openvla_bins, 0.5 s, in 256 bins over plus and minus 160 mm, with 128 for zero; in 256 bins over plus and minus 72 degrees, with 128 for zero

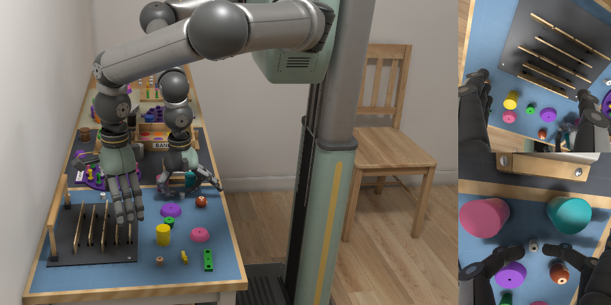R -128 115 1355, 0 89 46, 94 -16 29, 22, tips 0 -22 128, 23 103 129, 0 18 130, -23 101 129. L -252 110 1130, -4 89 45, -50 -41 76, 126, tips 0 76 145, 23 -74 147, 0 -74 147, -23 -74 147. Base. Camera 723, 5 -89 -44

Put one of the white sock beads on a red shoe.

128 134 131 128 128 128 42 128 129 128 128 128 128 128 127 128 128 128 128 128 128 128 128 128 128 255 128 128 128 128 128 128 128 128 128 128 128 128 128 128 128
